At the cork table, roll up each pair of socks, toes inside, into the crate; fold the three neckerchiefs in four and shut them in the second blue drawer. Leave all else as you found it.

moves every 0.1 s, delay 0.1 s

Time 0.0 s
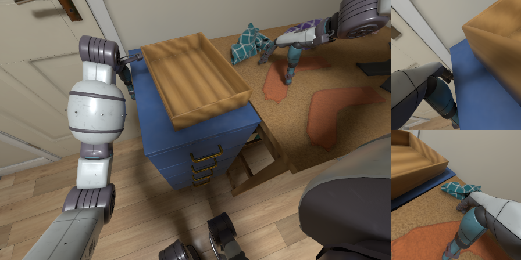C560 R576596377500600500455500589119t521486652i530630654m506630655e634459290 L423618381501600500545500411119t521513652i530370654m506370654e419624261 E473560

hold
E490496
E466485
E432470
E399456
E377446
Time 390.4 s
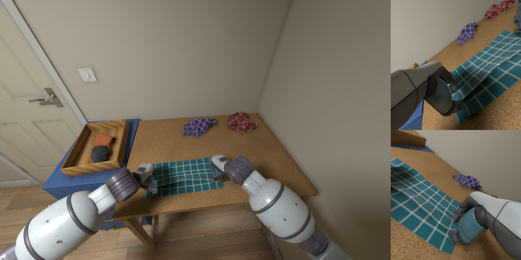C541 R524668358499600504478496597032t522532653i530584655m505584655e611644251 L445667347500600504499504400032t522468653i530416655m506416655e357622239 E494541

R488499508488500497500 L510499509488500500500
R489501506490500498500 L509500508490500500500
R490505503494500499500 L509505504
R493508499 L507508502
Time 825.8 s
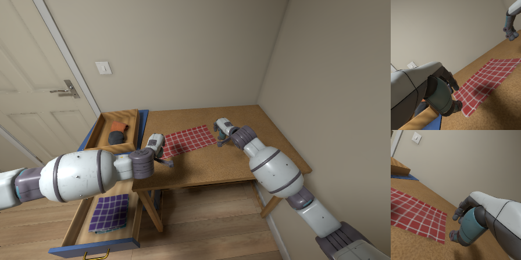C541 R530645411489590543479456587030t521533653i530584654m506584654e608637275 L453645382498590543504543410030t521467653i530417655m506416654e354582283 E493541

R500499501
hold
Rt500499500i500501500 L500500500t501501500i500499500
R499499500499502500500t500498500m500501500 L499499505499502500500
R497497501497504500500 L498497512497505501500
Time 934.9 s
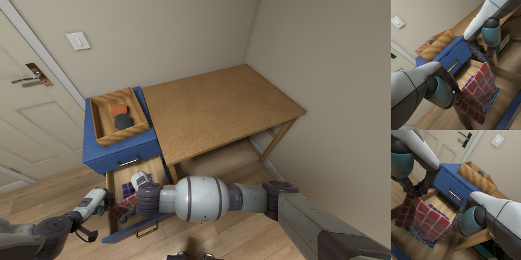C552 R437680306496600506443493582000t518553653i525567655m506560654e571639284 L401680291500600507503507400000t522447651i531431654m506434652e324546235 E503552

hold
hold
hold
hold
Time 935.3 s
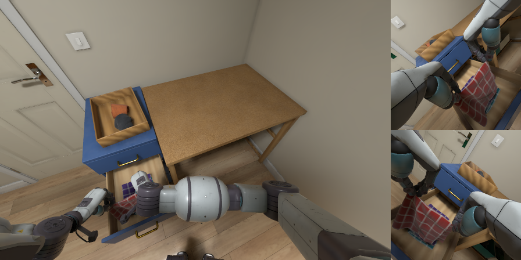C552 R437680306496600506443493582000t518553653i525567655m506560654e571639284 L401680291500600507503507400000t522447651i531431654m506434652e324546234 E503552

hold
hold
hold
hold
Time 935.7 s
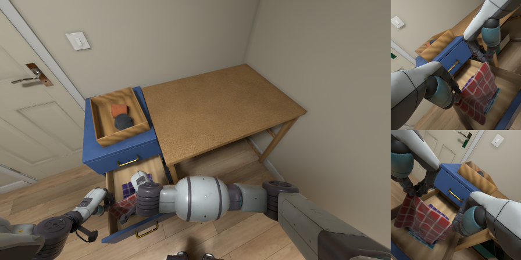C552 R437680307496600506443493582000t518553653i525567655m506560654e571639284 L401680291500600507503507400000t522447651i531431654m506434652e324546234 E503552

hold
hold
hold
hold
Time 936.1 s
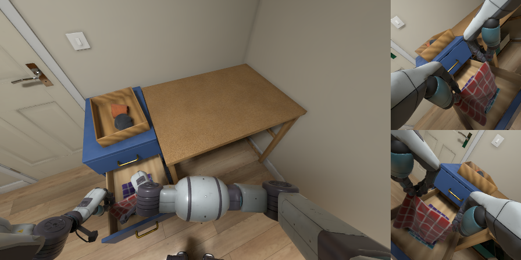C552 R437680307496600506443493582000t518553653i525567655m506560654e571639284 L401680291500600507503507400000t522447651i531431654m506434652e324546234 E503552

hold
hold
R501502499500498500500 L501502497500499500500
R502505497500497500500 L503505493501497500500
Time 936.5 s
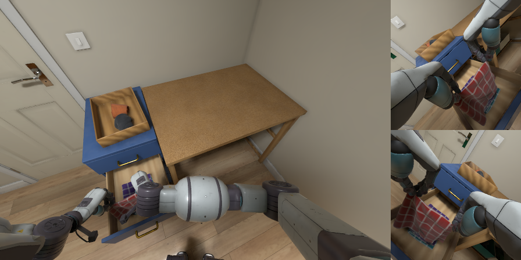C552 R437680306496600506443493582000t518553653i525567655m506560654e571639284 L401680291500600507503507400000t522447651i531431654m506434652e324546234 E503552

R503509495501496500500 L505508489501495501500
R503511494501495500500 L506511487501495501500
R503512494500494501500 L506512487500495500500
R503512494500494501500 L506513487500494500500
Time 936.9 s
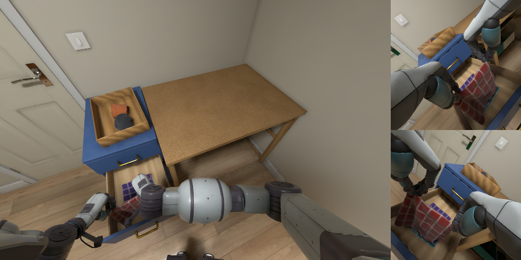C552 R438684304496600506438492578000t518553653i526567655m506560654e573639283 L403684286499600508509508401000t522447651i531431654m506434652e324550239 E503552

R503514493500495500500 L506514487500495501500
R503515493500496500500e506499499 L506515488500496501500e504520512
R502515494500496500500e505498500 L504515490500497500500
R502515496e504499499 L503515492500497500500
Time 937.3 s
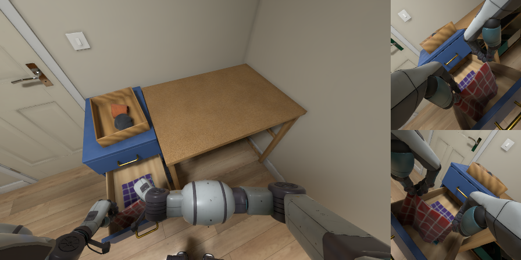C552 R439690302495600506433492574000t518553653i526567655m506560654e576639282 L405690281498600508516508402000t522447651i531431654m506434652e326558245 E503552

R500514500 L500514500501499500500
R498513505501501501500 L497513507501501501500
R496511510501502502500 L494512513501503501500
R496512511501503501500 L493512515501503500500
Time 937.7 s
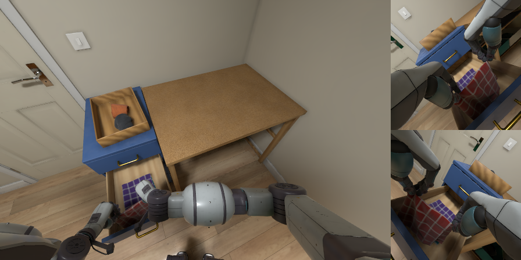C552 R439695302494600507433491573000t518553653i526567655m506560654e577639282 L405695282498600509516509402000t522447651i531431654m506435652e327563248 E503552

R496511511501503501500 L493511515501503500500
R495512510501502501500 L493511514501502500500
R496511510501502501500 L493511513501502500500
R496510511501503501500 L493510513502502500500
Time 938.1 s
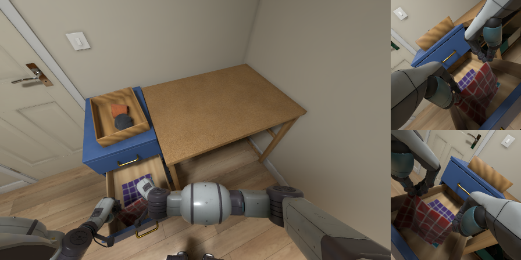C552 R437700307493599508435489576000t518553653i526567655m506560654e575640280 L402700288498599510513511401000t522447651i531431654m506434652e328564249 E503552

R495510511501503501500 L494510514502503500500
R495511511501502501500e493501500 L494511514501503500500
R495511511502502501500e493501501 L494511514501502500500
R496511511 L493511513501502500500
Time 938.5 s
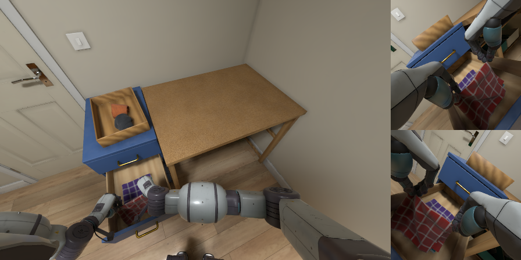C552 R435704312492599510438488578000t518553653i526567655m506560654e572642279 L400705294499599512509512401000t522447651i531431654m506435652e329566251 E503552

R496512510501502501500 L494511512501502500500
R495510511 L493511513502501500500
R495511511501501501500 L494511513502501500500e504506510
R495511512502501501500 L494511513
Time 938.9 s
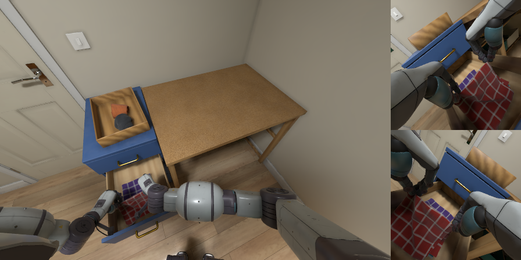C552 R433709316491599511440486579000t518553653i526567655m506560654e569642279 L397709299499599514507514401000t522447651i531431654m506435652e329568253 E503552

R496513512502501501500 L494511514501501501500
R495512511501501501500 L494512513501501501500
R495511511501501501500 L494512513502501500500
R495511512502501501500 L494512512502501500500
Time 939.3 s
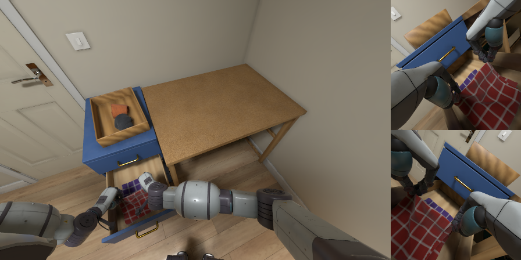C552 R431714321491599513442484580000t518553653i526567655m506560654e566643278 L395714305499599516505516401000t522447651i531431654m506435652e331571257 E503552

R495512512502501501500e491501501 L494512512
R495512512501501501500e491501502 L494512513501502500500
R495512512501501501500e491501501 L494512513
R495512512501501501500e491501500 L494512513502501500500
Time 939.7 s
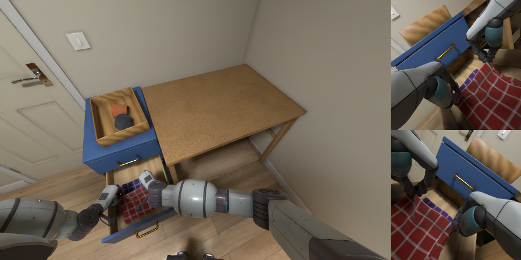C552 R429719326490598515443482580000t518553653i526567655m506560654e562644278 L392719310499598518503518402000t522447651i531431654m506435652e333574259 E503552

R495511513 L494511513
R495512513501500501500 L495512512
R495512512501500501500 L495512512501500500500
R495513512501500501500 L494513513
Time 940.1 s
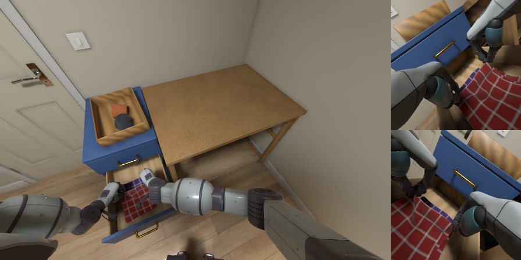C552 R427724331489598516444480580000t518552653i526567655m506560654e558644279 L390724316499598520502520402000t522447651i531431654m506435652e334577262 E503552

R495513513501500501500 L494513512501500501500
R495513512501500501500 L495513512501500500500
R494512512502500501500e488500502 L494513511502500500500
R495513512 L494513512e507510510
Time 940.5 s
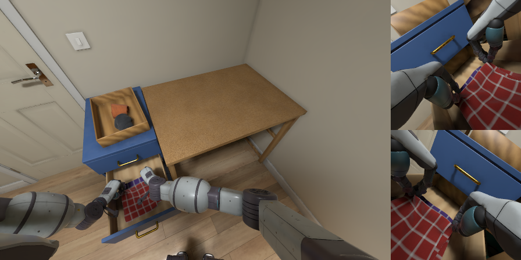C552 R424729336488598517444479580000t518552653i526567655m506560654e553644279 L388729321499598521502521402000t522447651i531431654m506435652e337581264 E503552

R495513512 L495513512
R495513511501500501500 L495512512501499501500
R496510509 L496510508
R498508505 L497508505501500500500
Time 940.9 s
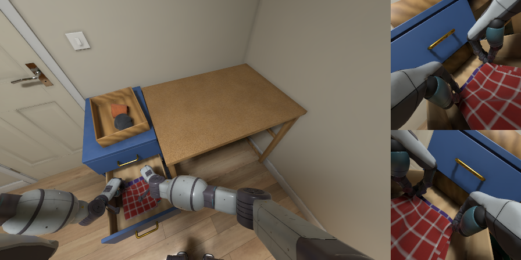C552 R422734341487597519444477580000t518552653i526567655m506560654e548644279 L386734325499597523503523403000t522447651i531431654m506435652e339584267 E503552

hold
R500501501501500500500 L500502501501500500500
L500500501
hold
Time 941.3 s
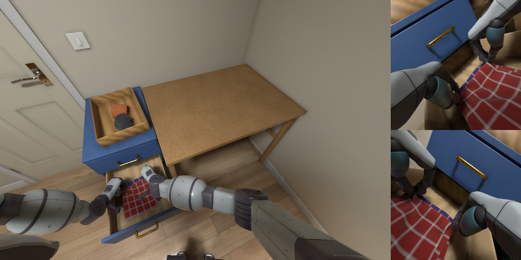C552 R422735342487597520444476580000t518552653i526567655m506560654e546644279 L385736326499597524503524403000t522447651i531431654m506435652e341586268 E503552

hold
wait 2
R499500501501500501500 L500499501501500500500
R499499503502500502500 L499499502502500500500
R498499504502500502500 L499499503503500500500
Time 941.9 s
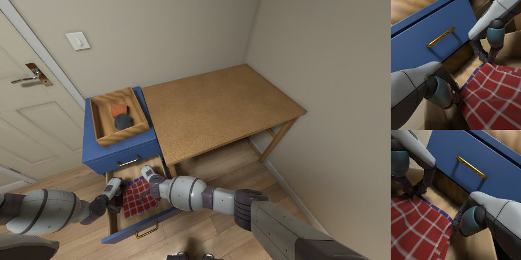C552 R422735342486597520445475580000t518552653i526567655m506560654e546645278 L385735327499597525503525403000t522447651i531431654m506435652e341586268 E503552

R498500504503499502500 L499499504504500500500
R498501504503499502500 L499500504504499500500
R499501504503499502500 L498500503504499500500
R498500505503499503500 L498501503504499500500
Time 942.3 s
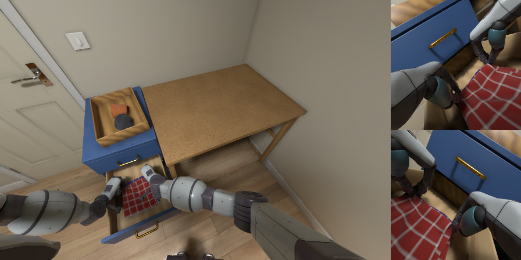C552 R421735344483596524445471578000t518552653i526567655m506560654e546645277 L385735329499596530504530405000t522447651i531431654m506435652e341588268 E503552

R498501505503499502500 L498501504503499500500
R498502504503500502500 L498502503503499500500
R498500503 L498501502
R500501501501500501500
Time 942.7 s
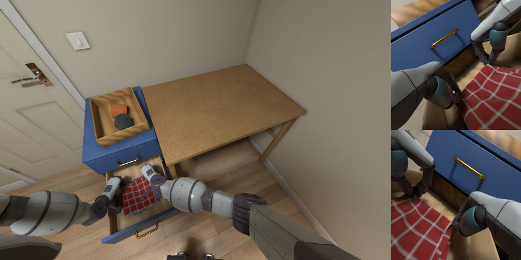C552 R420735346480594527445466576000t518552653i526567655m506560654e545646275 L384735330498594534505534406000t522447651i531431654m506435652e342590268 E503552

hold
hold
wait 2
Rt506527489 Li498516493
Rt505521492i503483494m501495497 L500500500501501500500t501487495i499512495m500502499
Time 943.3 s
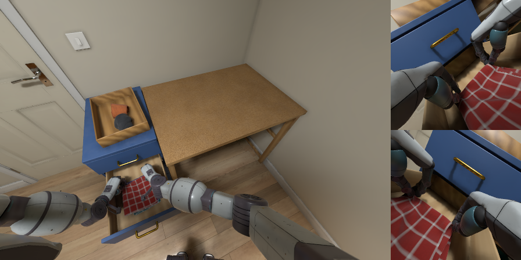C552 R420736347480594528445465576000t518552653i526567655m506560654e545646275 L384735330498594534505534406000t522447651i531431654m506435652e342590268 E503552

Rt504506497i504493497m500503499 Lt500500499i499502498m499496501
R500500500501500500500t503500500i503496499m500504501 L500500500t500507502i500499500m499495502
Rt502496500i502501499m500508501 Lt500512502i500495500m500491502
R500500499t502499500i501499499m500504501 L501500500501500500500i500496501m500495501
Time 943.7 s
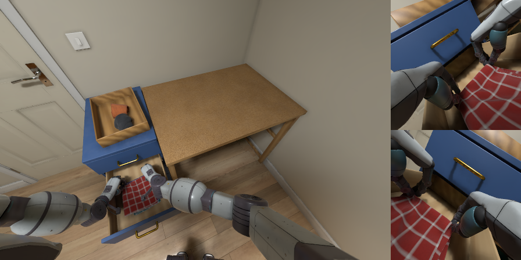C552 R420736347480594529445465576000t520550653i530567655m506563654e545647274 L384735330499594535504535406000t521450652i530430654m506431654e342590267 E503552

R500499500t503496500i501503499m500506500 Lt500508501i500494501m500494501
R500499499501500501500t502498500i500501500m500502500 L500500500t500502500i500499500m500499500
Rt502495499i500505499m500505500 L500499500501501501500t500503500i500496500m500496500
R501498498501500501500t500498500i499502500m500502500 L500498500502501501500t500501500i500499500m500499500
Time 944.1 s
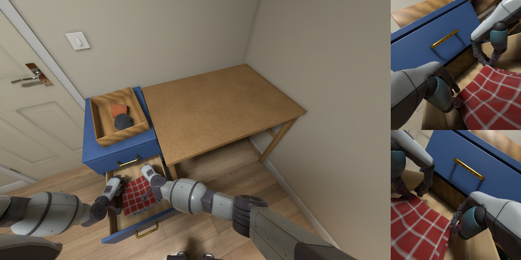C552 R420735346479593529446464576001t522547653i530569654m506569654e545647274 L384735330499593536504536407014t521459653i530425655m506425655e342591267 E503552

R501495499502500502500t499496500i500505500m500505500e504500497 L501496498503500500500t500504500i500496500m500496500
R501493497503501502500t499498500i500503501m500503500e505501495 L501493498504500500500t500501500i500499500m500499500
R501491497504501502500t499495500i500505500m500506500 L501491497504500500500t500504500i500496500m500496500
R501491495503500502500t500493500i500507500m500507500 L501491496504501500500t500504500i500496500m500496500
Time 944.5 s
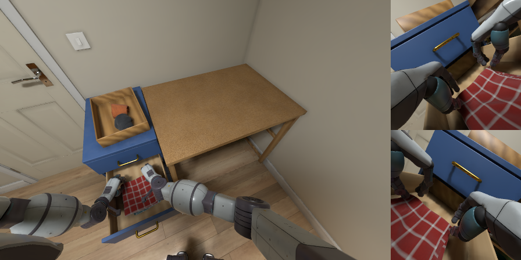C552 R420733346477592532447460575010t522543653i530573654m506573654e546648273 L384733330498592540503540408019t521462653i530422655m506422655e342591267 E503552

R502494497502500502500t500492500i500508500m500508500
Rt500494500 L500497499501500500500
L500500501
hold
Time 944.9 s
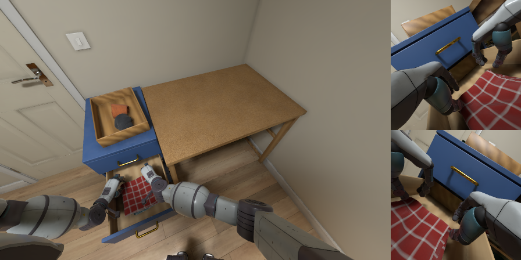C552 R420731345475591535448458574026t521535653i530581654m506581654e548649271 L384731329499591543503543410027t521466653i530419655m506418655e341590266 E503552

hold
hold
R502494496499500499500 L502494495499500500500e497493500
R504487490498500498500 L504487489497500500500e492486497
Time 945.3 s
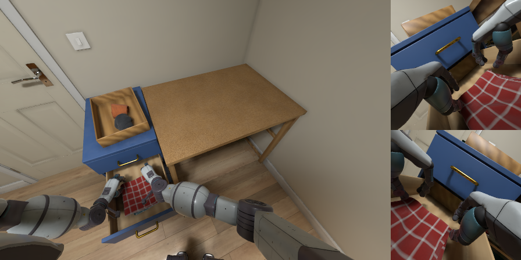C552 R421731345475591535448458574027t521534653i530582654m506582654e548649270 L384731329499591542503542410027t521466653i530418655m506418655e341590266 E503552

R507479485496501497500 L506479484495500500500e487478493
R508476480495501496500 L509475481494500499500e485475489
R509473480494500495500 L509471482493500499500e484471485
R508473479493500495500 L509471482492500499500e485471485
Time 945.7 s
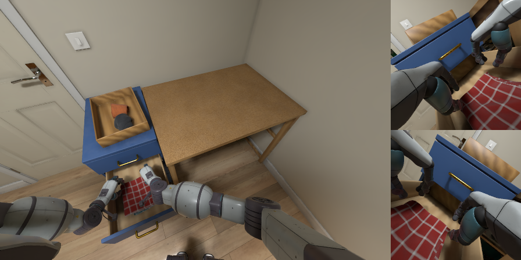C552 R424722338480593530447464577027t521534653i530582654m506582654e555648272 L387722322499593536503536407027t521466653i530418655m506418655e337582263 E503552

R508472481493500495500 L509473482491501500500e487471486
R506472482493500495500t500498500i500502500m500502500 L510474481492502500500t500498500
R507469486494500496500e512491514 L510473480493506501500t500499500i500501500m500501500
R506470485495499497500e512493513 L511475476494510502500t500498500i500502500m500502500
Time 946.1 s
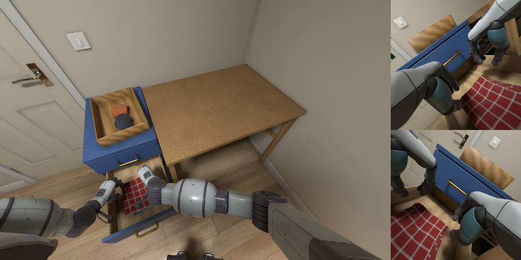C552 R427712331486597521445474579028t521534653i530583654m506583654e562645277 L391712314499597525501525403027t521465653i530418655m506418655e331572257 E503552

R506468487496499497500t500498500i500502500m500502500e511493512 L512474476495512503500t500497500m500501500
R507465490496499497500t500498500e509491511 L513475476495513503500t501493498i500503499m500502499
R507465491496499497500t500497500i500503500m500503500e508491511 L514479475495513503500t500498500i500502500m500503500
R506466493496499498500t500498500i500501500m500501500e506491512 L514484474495513504500t500497499i500503499m500502499
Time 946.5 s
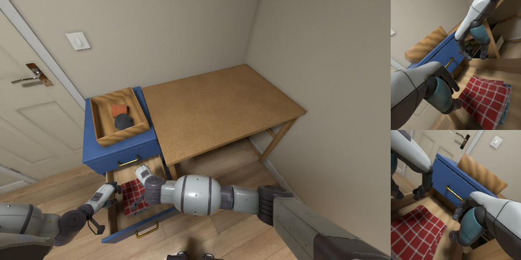C552 R430699325489598516443481580033t521532653i530585655m506585654e566642281 L396701304498598518484518403020t522461653i530421654m506420654e327561249 E503552

R505466495497500498500t500496500i500504500m500504500e504492512 L515491474496513504500t499503501i500499501m500500501
R505466497498501498500t500498500i500501500m500501500e502492511 L516496474497514503500t500499500i500502500m500503500
R505466499498502498500t500495500i500505500m500505500e500493511 L519500473498514503500t500499500i500501500m500501500
R505465500498502498500t500498500i500501500m500501500e500493510 L521500473499514503500t501490498i500507498m500504499
